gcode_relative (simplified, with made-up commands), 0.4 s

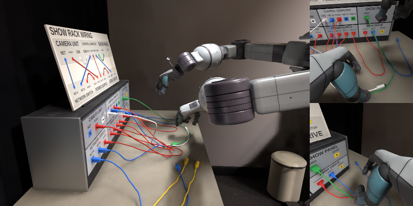R 783 -445 1002, 44 17 -88, 36 -93 0, 21, tips 24 29 133, 25 87 135, 9 54 92. L 623 -317 871, 9 -46 -88, -98 -21 0, 47, tips 22 -12 153, 21 -105 155, 8 -54 93. Base. Camera 691 763 1275, 9 -96 -26, -100 -9 -1

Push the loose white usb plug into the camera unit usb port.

T1 G91 G1 X0.0 Y0.0 Z0.0 A0.0 B0.0 C0.0 S21.4
T2 G91 G1 X-8.2 Y-22.2 Z-6.3 A-0.1 B-0.2 C-0.5 S47.4
